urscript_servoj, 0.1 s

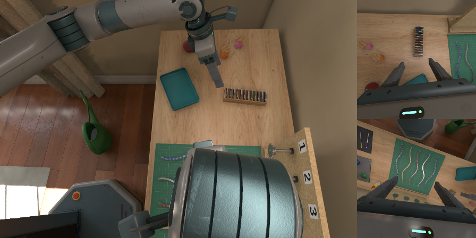R joints 102 1 -85 73 -80 98 -106, 619 99 296, 0 0 -100, 0 100 0, 128. L joints 59 54 -44 77 75 -84 9, 730 477 119, 31 -21 -93, -11 -98 18, 84. Torso joints 698. Camera 596 107 710, -2 36 -93, 99 -12 -7
servoj([1.7856, 0.0156, -1.4914, 1.2785, -1.3898, 1.7098, -1.8576]) # right
rq_move(0) # right
servoj([1.0293, 0.9344, -0.7643, 1.3356, 1.3050, -1.4589, 0.1495]) # left
rq_move(87) # left
set_torso([0.698])

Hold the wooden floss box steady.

servoj([1.1240, 0.7995, -0.8196, 1.1991, 1.1908, -1.4390, 0.0485]) # left
rq_move(96) # left
